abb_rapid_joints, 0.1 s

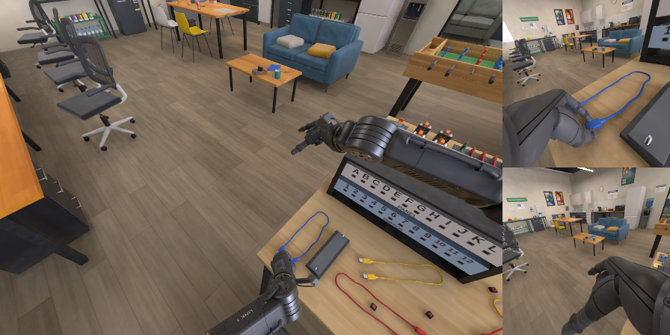R joints 67 58 -69 121 43 -54 106, 552 -131 384, 24 66 -71, 94 -34 0, 61, tips 13 -11 103, 13 88 104, 5 37 63, -9 34 56, -18 33 50. L joints -2 -4 -60 79 -47 -55 113, 346 -141 13, 22 -48 -85, -91 -41 0, 3, tips 12 -27 104, 15 -49 105, 5 -37 54, -8 -34 49, -18 -34 44. Torso joints 922. Base. Head 0 48. Camera 132 -2 741, 67 0 -75, 0 -100 0
T_ROB_R: MoveAbsJ [66.9,58.4,-68.8,121.0,43.1,-54.1,105.7], vmax, fine, tool0;
T_ROB_R: g_MoveTo 60.6;
T_ROB_R: Set_thumb [12.7,-10.6,103.2];
T_ROB_R: Set_index [13.2,88.4,104.1];
T_ROB_R: Set_middle [5.5,36.8,62.5];
T_ROB_R: Set_ring [-8.6,33.9,55.6];
T_ROB_R: Set_little [-18.2,32.7,50.2];
T_ROB_L: MoveAbsJ [-2.1,-4.2,-59.6,79.0,-47.3,-55.1,112.9], vmax, fine, tool0;
T_ROB_L: g_MoveTo 3.0;
T_ROB_L: Set_thumb [11.9,-27.5,104.0];
T_ROB_L: Set_index [15.1,-49.0,105.1];
T_ROB_L: Set_middle [5.4,-37.2,53.8];
T_ROB_L: Set_ring [-8.1,-33.7,48.7];
T_ROB_L: Set_little [-18.0,-33.8,44.2];
Set_torso [922.4];
Set_base [0.0,0.0,0.0];
Set_head [0.0,48.1];

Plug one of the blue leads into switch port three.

T_ROB_R: g_MoveTo 60.7;
T_ROB_R: Set_thumb [12.5,-10.3,103.3];
T_ROB_R: Set_index [13.1,89.1,104.1];
T_ROB_R: Set_middle [5.5,36.7,62.4];
T_ROB_R: Set_ring [-8.7,34.0,55.7];
T_ROB_R: Set_little [-17.7,32.6,50.5];
T_ROB_L: MoveAbsJ [-2.2,-4.0,-59.6,79.1,-47.3,-55.0,112.9], vmax, fine, tool0;
T_ROB_L: g_MoveTo 0.0;
T_ROB_L: Set_thumb [15.7,-42.5,98.9];
T_ROB_L: Set_index [16.0,-34.4,98.8];
T_ROB_L: Set_middle [5.4,-38.0,52.8];
T_ROB_L: Set_ring [-8.1,-34.6,47.6];
T_ROB_L: Set_little [-17.9,-34.5,42.9];
Set_base [-0.2,-0.1,0.0];
